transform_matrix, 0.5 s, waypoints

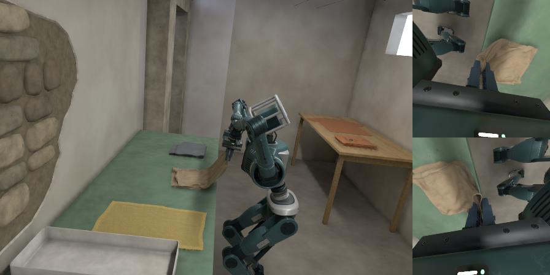R 252 -99 214, 14 4 -99, -99 1 -14, 7. L 255 44 215, 14 -5 -99, 99 1 14, 8. Base. Camera 344 1684 866, 3 -95 -31, -99 -6 10
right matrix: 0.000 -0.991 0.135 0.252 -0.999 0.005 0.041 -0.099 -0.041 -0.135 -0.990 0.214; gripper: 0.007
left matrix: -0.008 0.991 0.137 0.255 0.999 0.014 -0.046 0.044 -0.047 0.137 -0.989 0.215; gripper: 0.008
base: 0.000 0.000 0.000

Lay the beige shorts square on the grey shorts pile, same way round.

right matrix: 0.000 -0.999 0.035 0.308 -0.999 0.002 0.054 -0.095 -0.054 -0.035 -0.998 0.251; gripper: 0.004
left matrix: -0.004 0.999 0.033 0.311 0.999 0.006 -0.048 0.048 -0.049 0.033 -0.998 0.253
